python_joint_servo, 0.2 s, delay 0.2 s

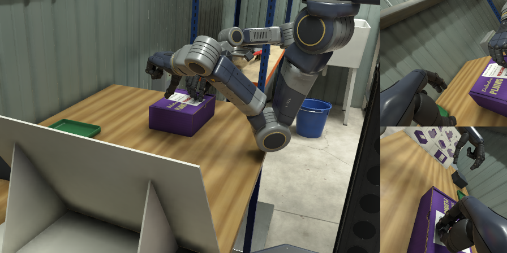R joints 53 65 -97 105 82 -43 -32, 439 -42 866, 15 18 -97, 25 95 21, 0, tips 10 39 121, 22 49 125, 4 51 125, -12 51 122, -27 53 109. L joints -24 23 56 120 42 -98 -50, 473 184 964, 41 -29 -87, -71 50 -50, 57, tips 14 -11 125, 24 -82 125, 6 -83 125, -10 -40 66, -22 -39 59. Torso joints 539. Base. Camera 34 1143 1280, 32 -87 -38, -93 -36 6
right.servo_j([0.931, 1.137, -1.693, 1.832, 1.434, -0.750, -0.551])
right.gripper.move(0.000)
right.move_thumb(0.010, 0.039, 0.121)
right.move_index(0.022, 0.049, 0.125)
right.move_middle(0.004, 0.051, 0.125)
right.move_ring(-0.012, 0.051, 0.122)
right.move_little(-0.027, 0.053, 0.109)
left.servo_j([-0.425, 0.401, 0.970, 2.090, 0.728, -1.717, -0.868])
left.gripper.move(0.057)
left.move_thumb(0.014, -0.011, 0.125)
left.move_index(0.024, -0.082, 0.125)
left.move_middle(0.006, -0.083, 0.125)
left.move_ring(-0.010, -0.040, 0.066)
left.move_little(-0.022, -0.039, 0.059)
torso.move(0.539)
base.move(0.000, 0.000, 0.000)

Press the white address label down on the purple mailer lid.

right.servo_j([0.926, 1.158, -1.668, 1.842, 1.449, -0.775, -0.535])
right.move_thumb(0.013, 0.036, 0.121)
right.move_index(0.021, 0.047, 0.123)
right.move_middle(0.004, 0.050, 0.125)
right.move_ring(-0.012, 0.052, 0.122)
left.move_thumb(0.014, -0.010, 0.124)
left.move_index(0.024, -0.083, 0.125)
